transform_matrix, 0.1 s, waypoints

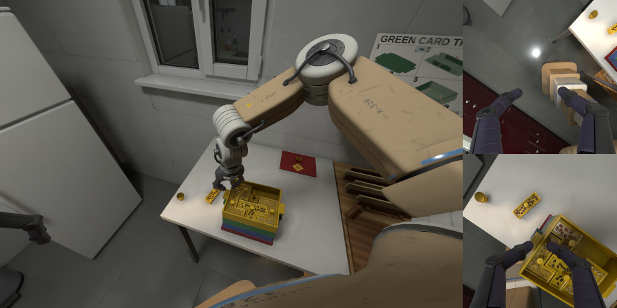R 416 -182 979, 19 -5 -98, -18 -98 1, 21, tips 0 -19 146, 0 18 146. L 341 266 1165, 0 0 -100, 0 -100 0, 59, tips 0 38 146, 0 -38 146. Base. Head -26 43. Camera 92 -35 1480, 66 -32 -68, -44 -90 0
right matrix: 0.965 -0.183 0.188 0.416 -0.177 -0.983 -0.050 -0.182 0.194 0.015 -0.981 0.979; gripper: 0.021; thumb: 0.000 -0.019 0.146; index: 0.000 0.018 0.146
left matrix: 1.000 0.000 -0.003 0.341 0.000 -1.000 0.002 0.266 -0.003 -0.002 -1.000 1.165; gripper: 0.059; thumb: 0.000 0.038 0.146; index: 0.000 -0.038 0.146
base: 0.000 0.000 0.000
head: -0.450 0.750

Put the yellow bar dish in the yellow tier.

right matrix: 0.917 0.215 0.335 0.490 0.206 -0.977 0.060 -0.159 0.341 0.014 -0.940 0.926; thumb: 0.000 -0.018 0.146
left matrix: 1.000 0.000 -0.002 0.341 0.000 -1.000 0.002 0.266 -0.002 -0.002 -1.000 1.165; thumb: 0.000 0.039 0.146; index: 0.000 -0.038 0.147
head: -0.442 0.756
